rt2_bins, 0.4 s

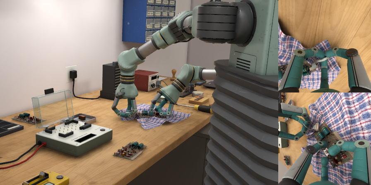R 566 216 776, -1 69 -73, 2 -73 -68, 9, tips 0 0 147, 16 9 109, -16 10 108. L 559 334 767, 0 0 -100, 0 100 0, 4, tips 0 11 131, 7 -4 131, -9 -6 130. Camera -817 650 1215, 94 -25 -23, -25 -97 4

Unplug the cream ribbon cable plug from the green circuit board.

0 128 128 128 128 128 128 228 128 128 128 128 128 128 128 128 128 134 157 132 128 128 128 254 128 127 128 127 128 128 128 129 128
